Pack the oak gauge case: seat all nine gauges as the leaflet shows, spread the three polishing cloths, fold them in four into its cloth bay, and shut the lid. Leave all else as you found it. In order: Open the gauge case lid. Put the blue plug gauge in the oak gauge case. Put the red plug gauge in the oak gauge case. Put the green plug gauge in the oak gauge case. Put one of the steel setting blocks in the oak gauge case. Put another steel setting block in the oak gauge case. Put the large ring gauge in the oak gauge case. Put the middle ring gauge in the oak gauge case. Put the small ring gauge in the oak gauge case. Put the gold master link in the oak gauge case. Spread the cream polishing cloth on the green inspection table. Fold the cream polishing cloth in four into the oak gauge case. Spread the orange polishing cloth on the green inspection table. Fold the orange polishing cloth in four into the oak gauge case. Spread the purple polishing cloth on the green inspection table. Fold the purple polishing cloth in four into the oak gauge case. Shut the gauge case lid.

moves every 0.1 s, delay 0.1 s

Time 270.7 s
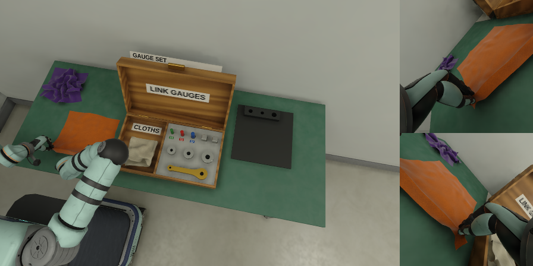C569 R376761321500600500519500598000t513535606i517543606m504539606e431674297 L322761331500600500480500402000t512468605i518458606m504458605e245701319

R499492501 L502492500
R499495500 L502495499
L501497499
R500498499
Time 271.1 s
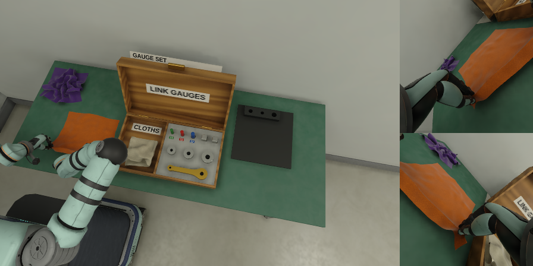C569 R375759321500600500519500598000t513535606i517543606m504539606e431671297 L323759332500600500480500402000t512468605i518458606m504458605e246698320

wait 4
R501499499 L501499499
hold
hold
R500499500
L500499499
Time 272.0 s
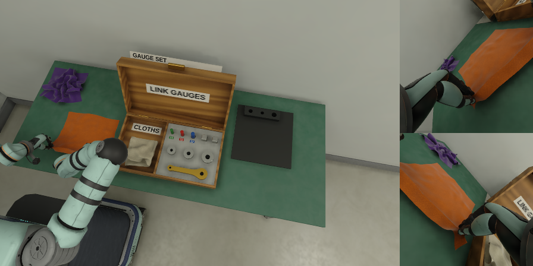C569 R375759321500600500519500598000t513535606i517543606m504539606e431671297 L323759332500600500480500402000t512468605i518458606m504458605e246698320

R500499499
hold
hold
R500499499498500501500 L500498499498500501500
R500499499496500501500 L500499499496500501500
